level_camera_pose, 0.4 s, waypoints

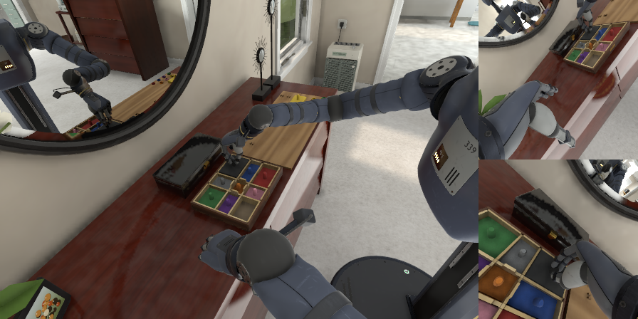R -74 617 716, 0 100 2, -89 -1 45, 6, tips 14 36 125, 23 57 125, 6 57 126, -10 43 56, -22 41 51. L -50 510 262, 0 100 0, 64 0 -77, 96, tips 15 12 123, 21 -106 124, 4 -106 125, -13 -107 122, -28 -104 102. Base. Camera 1461, -6 65 76, 100 9 0
R482654429500600502411499545006t500500500i500500500m500500500r500500500l500500500 L487627315500600500564500423096t500500500i500500500m500500500r500500500l500500500 B500500500

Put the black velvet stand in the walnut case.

R482658429499600503411497545000t500508498i499495498m500496498 L487627316
